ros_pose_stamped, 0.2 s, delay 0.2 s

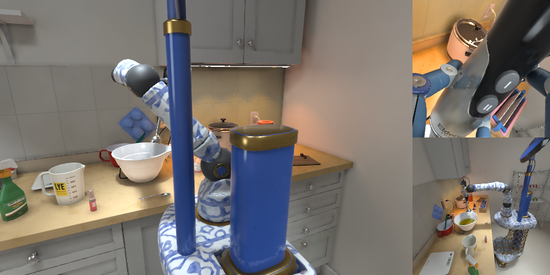R 574 32 429, 42 -84 -34, -89 -45 1, 58, tips 0 -31 151, 29 23 146, -36 25 149. Base. Camera -542 294 497, 89 -38 -25, -39 -92 -1
pose: {position: {x: 0.5743, y: 0.0323, z: 0.4288}, orientation: {x: 0.700, y: -0.426, z: 0.486, w: 0.305}}
gripper: {position: 0.0584}
thumb: {thumb_x: 0.0000, thumb_y: -0.0315, thumb_z: 0.1514}
index: {index_x: 0.0286, index_y: 0.0234, index_z: 0.1460}
middle: {middle_x: -0.0355, middle_y: 0.0247, middle_z: 0.1490}
base: {forward: 0.0000, left: 0.0000, turn_left: 0.000}

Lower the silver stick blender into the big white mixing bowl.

pose: {position: {x: 0.5766, y: 0.1083, z: 0.4326}, orientation: {x: 0.698, y: -0.330, z: 0.571, w: 0.280}}
gripper: {position: 0.0435}
thumb: {thumb_x: 0.0000, thumb_y: -0.0143, thumb_z: 0.1472}
index: {index_x: 0.0217, index_y: 0.0109, index_z: 0.1434}
middle: {middle_x: -0.0264, middle_y: 0.0148, middle_z: 0.1474}
base: {forward: 0.0000, left: 0.0001, turn_left: 0.000}
